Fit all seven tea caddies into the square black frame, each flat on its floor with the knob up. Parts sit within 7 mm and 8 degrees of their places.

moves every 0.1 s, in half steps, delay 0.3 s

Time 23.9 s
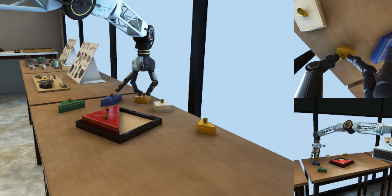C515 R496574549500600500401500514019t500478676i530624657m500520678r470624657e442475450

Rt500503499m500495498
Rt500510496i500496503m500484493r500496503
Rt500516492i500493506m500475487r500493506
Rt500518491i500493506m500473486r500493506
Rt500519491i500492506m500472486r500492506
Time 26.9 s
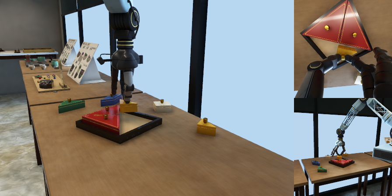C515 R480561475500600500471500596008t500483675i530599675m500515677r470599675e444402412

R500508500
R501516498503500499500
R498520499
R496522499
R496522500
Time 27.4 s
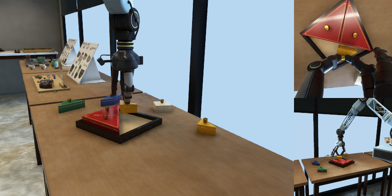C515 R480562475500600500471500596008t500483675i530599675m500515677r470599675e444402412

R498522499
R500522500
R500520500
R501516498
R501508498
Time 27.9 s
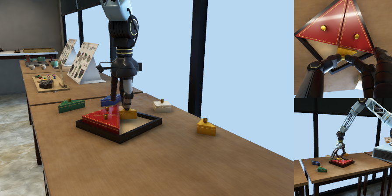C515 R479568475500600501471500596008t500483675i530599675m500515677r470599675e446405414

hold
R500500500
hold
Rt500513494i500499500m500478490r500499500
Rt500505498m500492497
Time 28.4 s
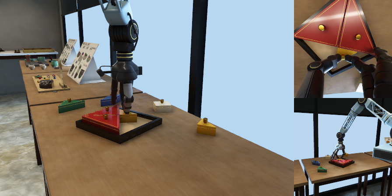C515 R479571475500600501471500596008t500483675i530599675m500515677r470599675e446408415

R500498500t500499500i500501500m500501500r500501500
Ri500501500r500501500
Rt500499500
Rm500500499
Rt500497500m500502500
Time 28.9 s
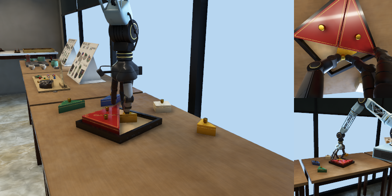C515 R479571475500600501471500596011t500482675i530599675m500516678r470599675e446408415

Rt500496500m500504500
hold
Rt500499500i500511494m500501500r500511494
R500494500t500496500i500518488m500504500r500518488
R502486501t500493500i500517488m500507500r500518488
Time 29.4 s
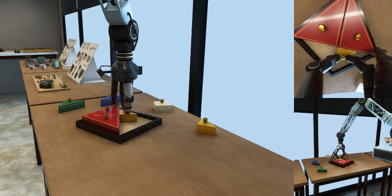C515 R479571475500600501471499596017t500479676i530599675m500519678r470599675e446408415

R509478510i500513490r500513490
R520474522i500510492r500510492
R538480542i500507494
R552490560r500505496
R565498573497498501500t500499500r500503497
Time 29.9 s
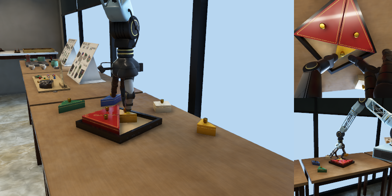C515 R481567477500600501471499596031t500472676i530619662m500526678r470619662e446406415

R569500579i500502499
R572500582r500503497
R573500580
R569502579
R566502576
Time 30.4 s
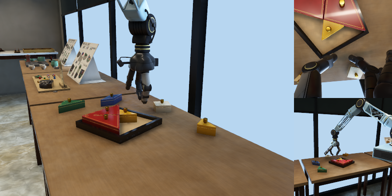C515 R497565495499600499470501595034t500471676i530625657m500527678r470622660e451418420

R557504566
R545508551
R527510531
R512508515
R505504504
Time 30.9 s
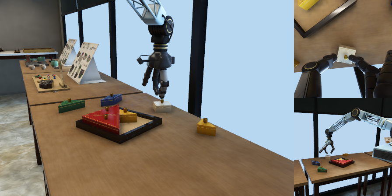C515 R514566514499600499470501595034t500471676i530625657m500527678r470622659e455441430

hold
hold
hold
R498508499t500501500m500499500r500502498
R498520499t500504500m500495500
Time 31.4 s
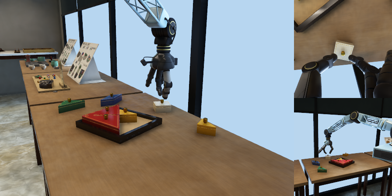C515 R517568517500600499470500595034t500471676i530625657m500527678r470622659e456449433

R498526499500498500500
R500524500t500504500m500495500r500503497
R500518500t500504500m500495500
R500514500t500504500m500495500
Rt500504500m500495500
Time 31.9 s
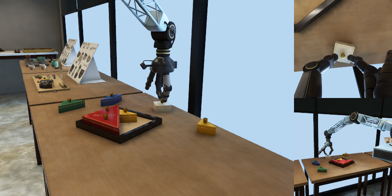C515 R517572517500600499469500595027t500474676i530625657m500523678r470621660e456450433

Rt500504500m500495500
Rt500504500m500495500
R500500500t500504500m500495500
Rt500504500m500501500
Rt500503499i500499501m500494498r500503497
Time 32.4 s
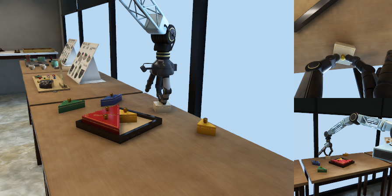C515 R517574517500600500469500595015t500479676i530625657m500517678r470621660e456453434

Rt500510496i500495504m500483492r500500499
Rt500516493i500493506m500472487r500496503
R499498497t500517492i500493506m500472485r500494505
R493490489t500518492i500492506m500472486r500495504
R486478475i500492506r500496503
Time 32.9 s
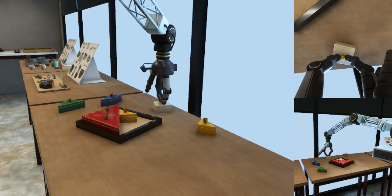C515 R517574517500600500469500595010t500482675i530622659m500514678r470618663e456453434

R474460454500502500500i500492506r500496502e507422458
R464442436i500492505r500497502
R458432425i500492505r500498501
R453430421r500495503
R450436415i500494503r500496503
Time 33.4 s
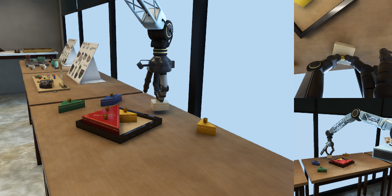C515 R512568510500600500470500595008t500482675i530611668m500514677r470609670e457442429

R447442412i500495503r500495503
R446458410499502504500i500495502r500498501
R446478410i500496502r500501499
R450494409497502501500r500500499
R450500411497502501500i500496502r500498501
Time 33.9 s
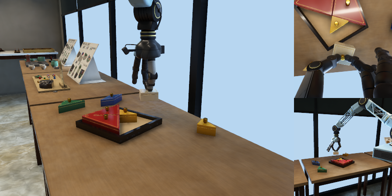C515 R499552487501600500470500595008t500482675i530601674m500514677r470604673e451412413

R454510423i500497501r500496502
R465524440r500495503
R479536460
R490540481
R496532494
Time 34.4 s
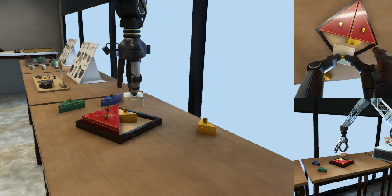C515 R486552465500600500471500596008t500482675i530595676m500514677r470601674e445396401

R498522499
R500510500
hold
R500500500
hold
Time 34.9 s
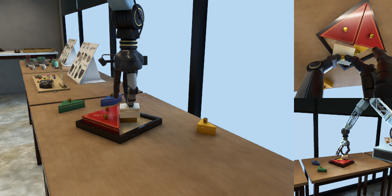C515 R484560461500600499471500596008t500482675i530595676m500514677r470598676e447398402

hold
R500502500
R501508498502498501500
R501514498
R500520500
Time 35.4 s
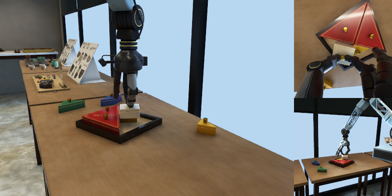C515 R484561461500600499471500596008t500482675i530595676m500514677r470598676e447398402

R499522502
R497522503
R497522501
R498522499
R500522500
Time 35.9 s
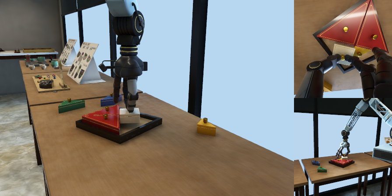C515 R484566461499600500470500596008t500482675i530595676m500514677r470598676e449401403

R500518500
R500510500
hold
hold
Rt500511496m500481492
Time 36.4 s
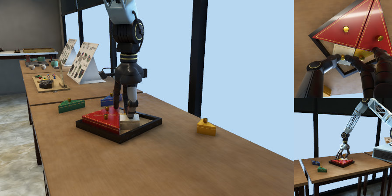C515 R484571461499600500471500596008t500482675i530595676m500514677r470598676e451405406

R500500500t500503499m500495498
Rt500499500m500501500
R500500500
Rt500499500
Rt500499500m500500499
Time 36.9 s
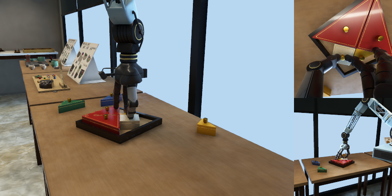C515 R484571461499600500470500596010t500481675i530595676m500515678r470598676e451405406

Rt500496500m500503500
Rm500504500
Rt500496500m500503500
R500498500m500501500
R500492500t500493500i500512494m500505500r500511494
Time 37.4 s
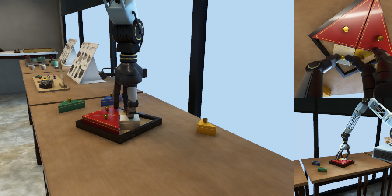C515 R484571461499600500470500596015t500479675i530595676m500517678r470598676e451405406

R502486501t500492500i500517491m500508500r500518488
R513474499t500495500i500517490r500518488
R529466498500498500500i500516489r500515489
R555470495500496500500i500513490r500511492
R580484491500494500500i500510492
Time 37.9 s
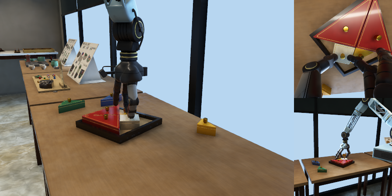C515 R484569461499600500470500596030t500471675i530608670m500524678r470610668e450404405

R597494491500492500500r500503497
R604498489500492500500r500502498
R607500488500492500500r500503497
R606500490500492500500i500501499r500504496
R606500490501492498500
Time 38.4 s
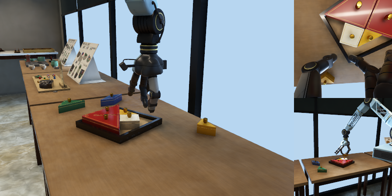C515 R503563459499600500465500594034t500470675i530623658m500527678r470622659e456406399

R606500490501492498500
R606502490501492498500r500503497
R601506493501492498500
R586512493499494497500
R564518494499496497500
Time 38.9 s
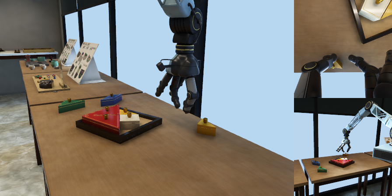C515 R533563457499600500458499591034t500470675i530624657m500527678r470622660e469420393

R537518497
R518512498r500503497
R504504500
hold
Rr500503497
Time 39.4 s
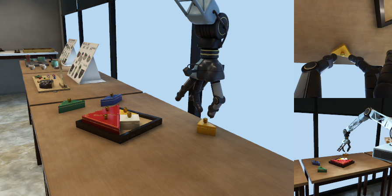C515 R551567455499600499454500589034t500470675i530624657m500527678r470621660e476436392

hold
R500500500t500501500m500499500r500505495
R499510502t500504500m500496500
R499520502
R500526500500498500500t500504500m500496500
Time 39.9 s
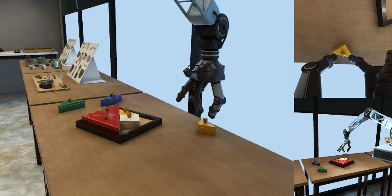C515 R551567455500600500454500589034t500470675i530624657m500527678r470619662e476436392

R500524500t500504500m500496500
R500518500t500504500m500496500
R500512500t500504500m500496500
Rt500504500m500496500
Rt500504500m500496500
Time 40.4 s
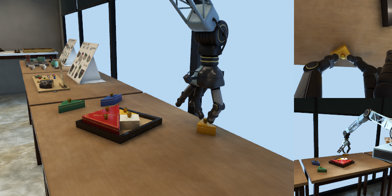C515 R551573455500600500453500589023t500475675i530624657m500522678r470619662e477440393

R500500500t500504500m500496500
Rt500504500m500496500
Rt500504500m500496500
Rt500505498i500498502m500491496r500504497
Rt500511495i500493506m500481491r500501500
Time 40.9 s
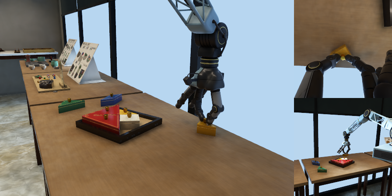C515 R551574455500600500453500588013t500481675i530624657m500516678r470619662e477441393

Rt500517492m500472486r500496503
R498498499500502500500i500492506m500474487r500491507
R486490497500506500500t500517493i500492506m500473487r500491506
R470480495500512500500i500492506r500495503e491464490
R443464494500522500500i500492505r500499501
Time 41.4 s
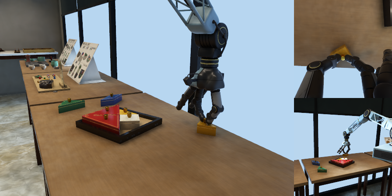C515 R551574455500600500454500589008t500483675i530619662m500514677r470617664e478441393

R419448489502532501500i500492505r500502499
R402442487502540501500i500492505
R395446485500544500500i500492505
R393464484499544502500
R390478485499544504500
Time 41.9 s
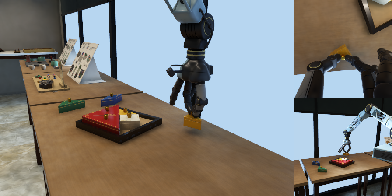C515 R537566453500600501473500596008t500483675i530607670m500514677r470607671e472426392

R392490486499546504500
R392496486499544502500
R392500486499544502500
R397500485499542502500
R413502487499534502500
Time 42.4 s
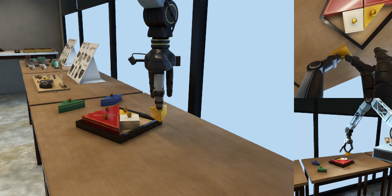C515 R507559449500600500515499599008t500483675i530600675m500514677r470608670e455403395

R433506490499526502500
R462510494499516502500
R484508498499506502500
R496504500499502502500
hold
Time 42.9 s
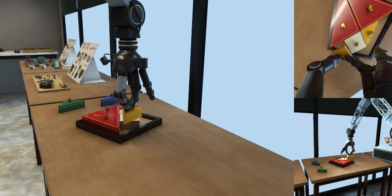C515 R484560445500600501546499589008t500483675i530600675m500514677r470608670e441392401

hold
hold
R501504498
R501510498
R500518500
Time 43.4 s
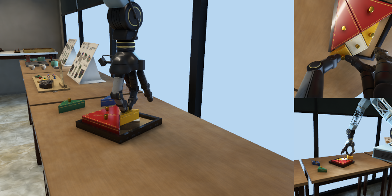C515 R483560446499600500548500588008t500483675i530600675m500514677r470608670e441392402

R499522502499500497500
R499522502
R497522503
R499522504
R499522502
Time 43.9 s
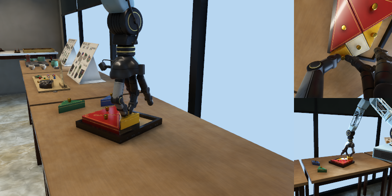C515 R483565446500600500548500588008t500483675i530600675m500514677r470608670e442395404

R498520499
R498516499
R500508500
hold
hold
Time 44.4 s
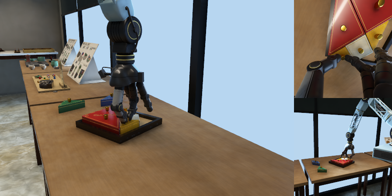C515 R482571446500600500548500588008t500483675i530600675m500514677r470608670e444399407

Rt500513495i500499500m500480491
Rt500504498i500499500m500493497
R500498500t500499500i500501500m500501500
Ri500501500
Rt500499500
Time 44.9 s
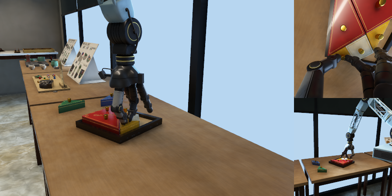C515 R482571446500600500548500588009t500483675i530599675m500514677r470608670e444399407

Rt500499500m500500499
Rt500497500m500502500
Rt500497500m500503500
Rt500498500m500501500
R500494500t500495500i500511493m500505500r500507495
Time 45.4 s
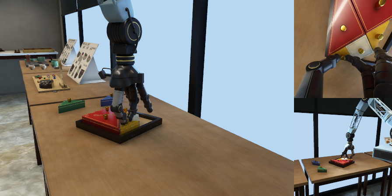C515 R482571446500600500548500588013t500480675i530600675m500517677r470608670e444399407

R501484498t500492500i500518488m500508500r500512491
R501472498t500493500i500518488
R499466502i500513490m500506501r500510492
R495472513499498502500i500508493
R491482529499496502500i500505496r500504496
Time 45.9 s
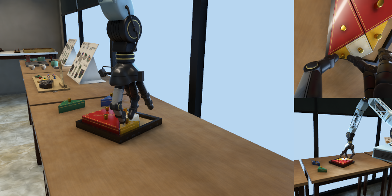C515 R482569446501600500548500588027t500474675i530612667m500523677r470616664e444398407

R486492555500492500500i500505496r500503497
R480498578500490500500r500504496
R475500595500488500500i500504496r500503497
R473500601500486500500r500505496
R473500603500486500500
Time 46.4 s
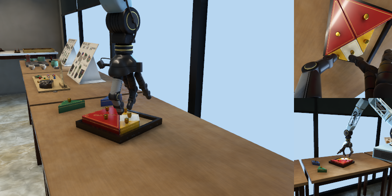C515 R480563455500600500544500590034t500471675i530622660m500527678r470621661e440395407

R472500605500486500500
R470500604500486500500r500501499
R473500603502486501500
R473500601502486501500
R475500602501486498500
